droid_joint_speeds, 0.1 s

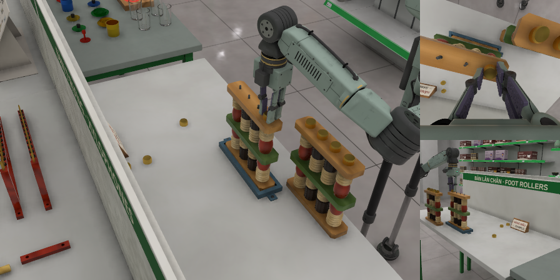R joints -22 110 65 98 -115 -110 -90, 604 -239 268, 0 0 -100, -8 100 0, 26. Torso joints 621. Base. Camera 1329 485 1021, -46 -61 -64, -80 59 0

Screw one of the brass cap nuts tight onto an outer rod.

[-0.02, 0.05, 0.04, 0.00, -0.04, 0.05, 2.04, 1.00, 0.000, 0.000, 0.000, 0.00]
